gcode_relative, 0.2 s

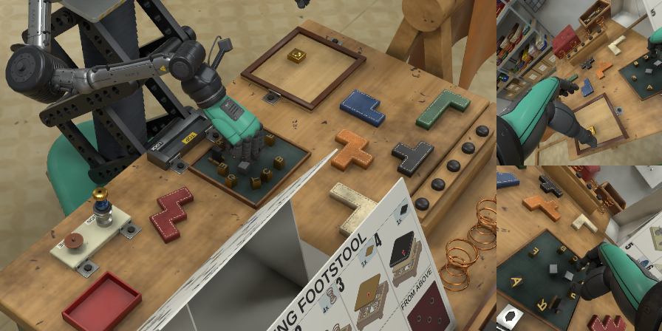R 592 -313 58, 0 1 -100, 100 8 0, 15, tips 15 26 124, 15 67 125, 6 43 74, -10 40 66, -22 39 59. L 495 -47 239, 0 0 -100, -100 0 0, 96, tips 15 12 123, 21 -106 124, 4 -106 125, -13 -107 122, -28 -104 102. Camera 1206 -1244 1175, -38 59 -72, 83 56 2

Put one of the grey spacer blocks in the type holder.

T1 G91 G1 X1.3 Y4.3 Z-8.9 A0.0 B0.0 C0.0 S15.1
T2 G91 G1 X-0.1 Y-0.1 Z0.0
